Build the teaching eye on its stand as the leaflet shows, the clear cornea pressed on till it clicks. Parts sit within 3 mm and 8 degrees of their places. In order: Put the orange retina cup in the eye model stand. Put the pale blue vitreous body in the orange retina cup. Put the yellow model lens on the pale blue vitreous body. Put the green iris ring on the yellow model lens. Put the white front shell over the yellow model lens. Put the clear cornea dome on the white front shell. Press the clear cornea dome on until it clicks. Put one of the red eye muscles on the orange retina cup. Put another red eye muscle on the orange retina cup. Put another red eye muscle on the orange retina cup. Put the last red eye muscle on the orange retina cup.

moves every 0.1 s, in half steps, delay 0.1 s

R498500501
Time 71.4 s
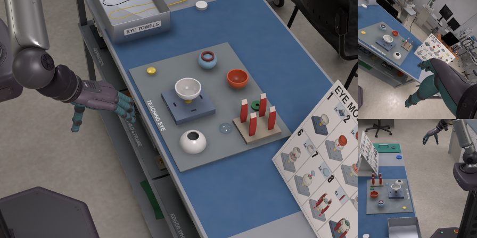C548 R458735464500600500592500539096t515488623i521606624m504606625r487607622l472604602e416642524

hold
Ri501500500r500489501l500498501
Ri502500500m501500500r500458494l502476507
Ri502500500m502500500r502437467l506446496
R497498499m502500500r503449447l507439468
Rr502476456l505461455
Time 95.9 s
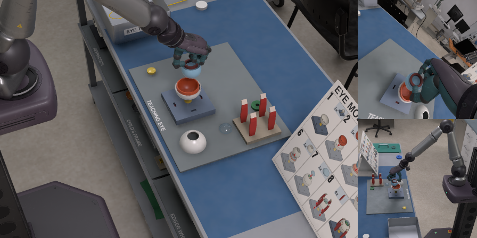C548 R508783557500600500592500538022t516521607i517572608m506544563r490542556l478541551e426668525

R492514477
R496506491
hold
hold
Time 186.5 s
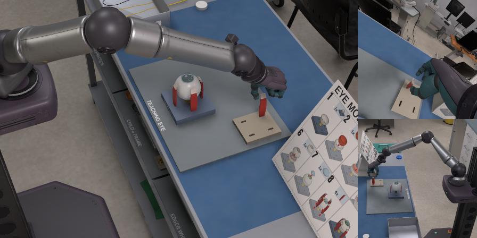C548 R560796540495599513593500538020t515522624i515572625m506543574r490540566l478539559e461706502

R497550499
R499536498500500500500
R497520499
hold
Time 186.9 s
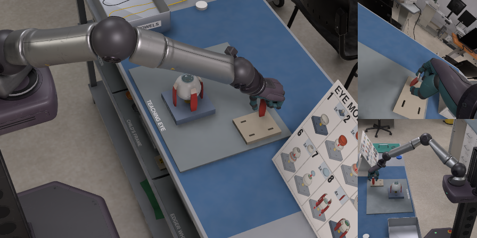C548 R560806540495599513593500537020t515522624i515572625m506543574r490540566l478539559e464711501

hold
R498498501
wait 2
Rt500505500i500496500
hold
Ri500495500
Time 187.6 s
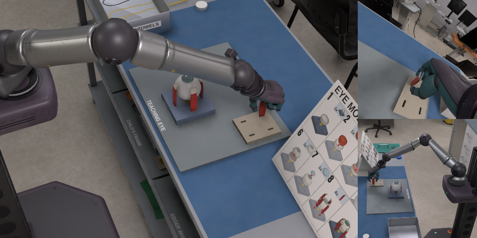C548 R560807540494599513593500537019t515523624i515571625m506543574r490540566l478539559e464712501

Rt500504500i500495500
Rt500504500i500495500
Rt500504500i500495500
Rt499504500i500495500
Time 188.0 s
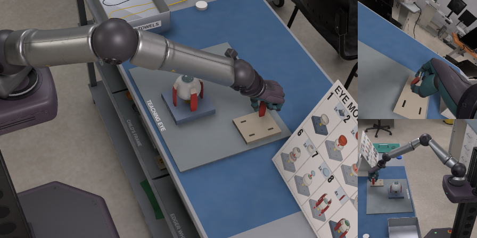C548 R560807540495599513593500537010t515529624i515565625m506543574r490540566l478539559e464712501

Rt500501500i500497500
Rt500504499i500495499
Rt501510497i501490497m500500497r500500497l501500498
Rt501514495i502486495
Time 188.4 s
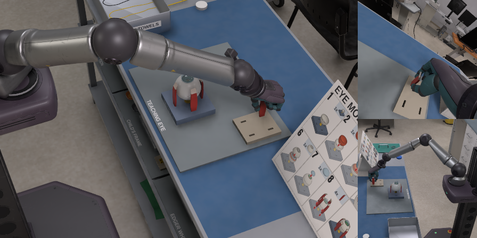C548 R560807540495599513593500537008t515530625i515563626m506543574r490540566l478539559e464712501

Rm500500497r500500497l501500497
R498492501t501515496i502485495m500500497r500500497
R498478501i502486496m500500497r500500497l500500498
R495458502500494500500t502515496m500500497r500500497l500500498
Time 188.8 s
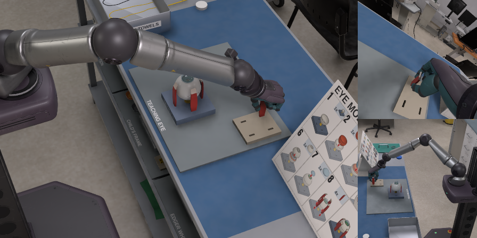C548 R560807540495599513593500537007t515531624i515561625m506543570r490540562l479539556e464712501

R491440504500484500500
R478428510500468500500m500500497r500501497l500501498
R466426517500450500500
R452432526501436502500m500500497r500501498l500501498
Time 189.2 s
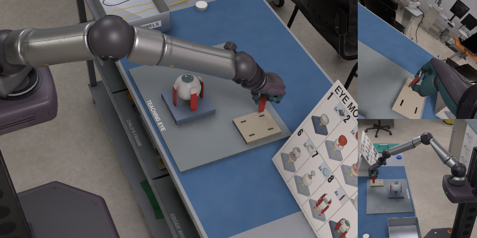C548 R559799541494599512589500545006t515531624i515562626m506544567r490540559l479540554e462709500

R445440529501426502500e494522468
R442450532501422502500m500501498r499501498l500501498
R441458531501422502500
R443462530501422502500
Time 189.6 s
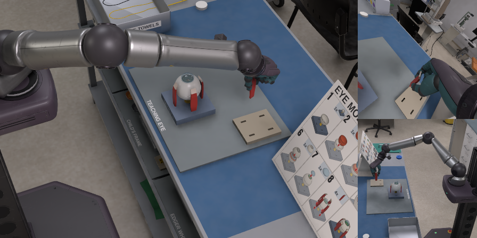C548 R551788545489599508565501576006t515531624i515562626m506544564r490541557l478541552e460710494

R443468530501422502500
R446472531501420502500
R446474531502420504500
R445478529502422504500
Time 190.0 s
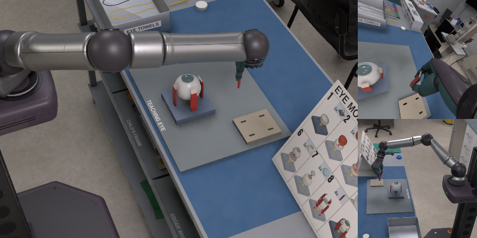C548 R541782550486599503524501597007t515531624i515562626m506545563r490542556l478542551e462714496

R445480529499422503500
R445482529499422503500
R445484529499422503500
R445484529499422503500
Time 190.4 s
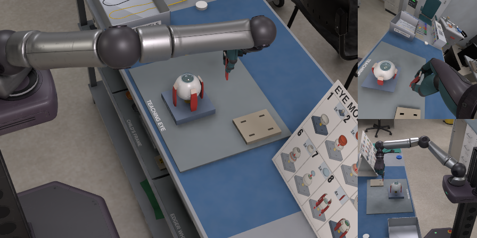C548 R532779555485599496478501598007t515531624i515562626m506545563r490542556l478542551e467717503

R442486528499422503500
R441488529499422503500e514504546
R441492529499422503500
R441498529498422501500
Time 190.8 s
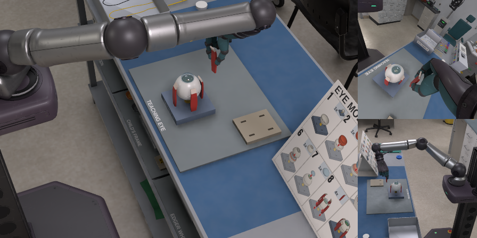C548 R523777559488599489437501578007t515531624i515562626m506545563r490542556l478542551e469717511

R438500528498422501500
R435506527498422501500
R434514525498424501500
R435526522498424501500
